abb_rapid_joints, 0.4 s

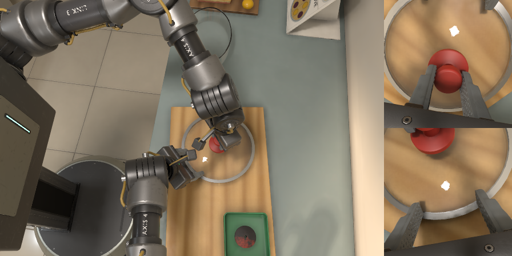R joints 88 1 -102 105 -61 -37 -31, 502 89 37, 46 37 -81, 63 -78 0, 72. L joints 110 12 -127 87 -59 21 18, 579 152 77, 0 0 -100, -55 83 0, 32. Torso joints 678. Base. Camera 530 -145 909, -4 37 -93, 100 7 -1
T_ROB_R: MoveAbsJ [88.2,0.9,-101.7,105.1,-61.4,-36.5,-31.3], vmax, fine, tool0;
T_ROB_R: g_MoveTo 72.1;
T_ROB_L: MoveAbsJ [110.4,12.3,-126.6,87.1,-58.8,21.5,17.8], vmax, fine, tool0;
T_ROB_L: g_MoveTo 32.1;
Set_torso [678.3];
Set_base [0.0,0.0,0.0];

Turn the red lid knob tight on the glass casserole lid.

T_ROB_R: MoveAbsJ [87.9,0.7,-102.0,104.3,-61.2,-36.2,-32.0], vmax, fine, tool0;
T_ROB_R: g_MoveTo 72.3;
T_ROB_L: MoveAbsJ [110.8,12.0,-127.2,87.1,-58.1,21.9,-39.1], vmax, fine, tool0;
T_ROB_L: g_MoveTo 18.1;
Set_torso [676.2];
